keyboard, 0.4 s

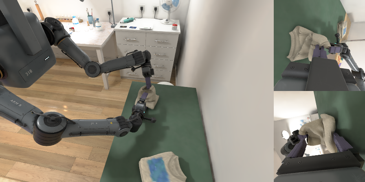R 42 654 601, 31 21 93, -6 98 -20, 93. L 72 611 686, 12 63 -76, -21 -74 -64, 5. Base. Camera 715, -1 69 73, 100 1 0

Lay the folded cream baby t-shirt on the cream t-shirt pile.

L> d3 f7 w9 k3 e1 j2 x2
